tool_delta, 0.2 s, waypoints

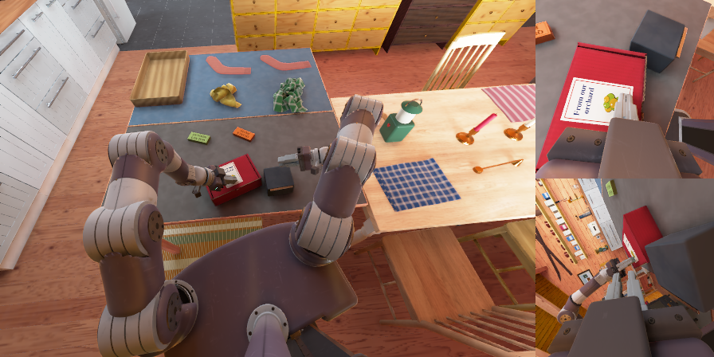R 52 696 477, -97 25 1, 25 95 -19, 13. L -156 759 426, 60 73 31, 44 3 -90, 0. Base. Camera 850, -1 87 50, 100 1 0

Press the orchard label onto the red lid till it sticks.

R501499500 L497500503500499500505 B500500500
